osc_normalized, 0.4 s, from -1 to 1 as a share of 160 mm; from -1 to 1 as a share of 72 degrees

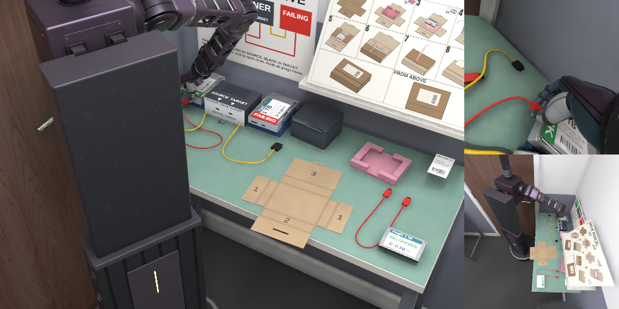R 389 -374 43, 0 0 -100, 85 52 0, 10, tips 14 28 104, 19 51 105, 5 50 104, -9 36 47, -19 35 43. Base. Camera -996 260 1138, 65 -37 -66, -51 -86 -1

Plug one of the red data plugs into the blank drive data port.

[-0.005, 0.015, 0.003, 0.002, -0.002, -0.011, 1.00, 0.000, 0.000, 0.000, 0.000, 0.000, 0.000, 0.000, 0.000, 0.000, 0.000, 0.000, 0.000, 0.000, 0.000, 0.000, 0.000, 0.000, 0.000]
